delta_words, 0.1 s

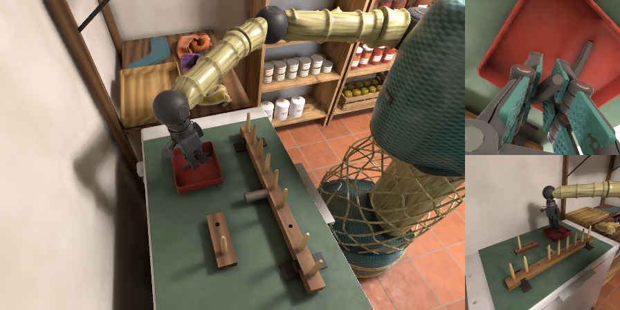R -120 638 527, 14 98 11, -60 0 80, 13. Camera 731, -1 76 65, 100 1 0

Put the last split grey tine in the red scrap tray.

R down 15 away 1 close 13
